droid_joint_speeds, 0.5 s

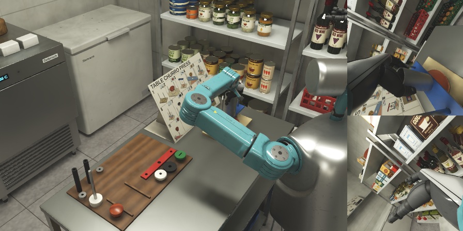R joints 93 42 -7 127 34 -106 119, 500 -316 547, 86 50 3, 50 -86 -2, 96, tips 15 -12 123, 21 106 124, 4 106 125. L joints 122 34 -104 99 88 -43 -2, 593 66 173, 31 6 -95, -40 91 -7, 50, tips 15 -14 124, 24 -78 125, 6 -78 125. Torso joints 211. Base. Camera -437 817 991, 74 -33 -59, -41 -91 0

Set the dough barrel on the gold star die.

[0.00, 0.00, 0.00, 0.00, 0.00, 0.00, 0.00, 0.00, 0.000, 0.000, 0.000, 0.000, 0.000, 0.000, 0.000, 0.000, 0.000, -0.01, -0.01, 0.00, -0.01, -0.01, 0.01, 0.00, 0.43, -0.007, 0.089, 0.026, 0.004, -0.048, 0.010, 0.001, -0.048, 0.013, 0.000, 0.000, 0.000, 0.000]
